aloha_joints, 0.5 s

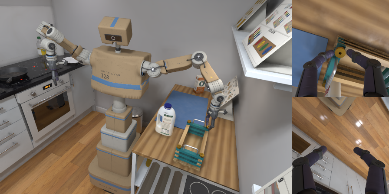R joints 151 45 -118 124 -84 42 123, 294 -311 332, 1 0 -100, 80 61 0, 62, tips 0 -40 146, 0 39 147. L joints 26 119 -74 86 -45 28 -89, 85 710 130, 1 0 -100, 96 29 1, 27, tips 0 22 146, 0 -22 147. Torso joints 536. Base. Camera 1076 544 837, -83 -24 -50, -32 94 7
[0.455, 2.071, -1.292, 1.505, -0.787, 0.492, -1.551, 0.22, 0.000, 0.022, 0.146, 0.000, -0.022, 0.147, 2.628, 0.792, -2.054, 2.157, -1.465, 0.738, 2.147, 0.49, 0.000, -0.040, 0.146, 0.000, 0.039, 0.147, 0.536, 0.000, 0.000, 0.000]

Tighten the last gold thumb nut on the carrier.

[0.509, 2.056, -1.293, 1.489, -0.852, 0.475, -1.283, 0.15, 0.000, 0.019, 0.146, 0.000, -0.016, 0.147, 2.628, 0.792, -2.053, 2.158, -1.465, 0.738, 2.148, 0.49, 0.000, -0.040, 0.146, 0.000, 0.039, 0.147, 0.536, 0.000, 0.000, 0.000]
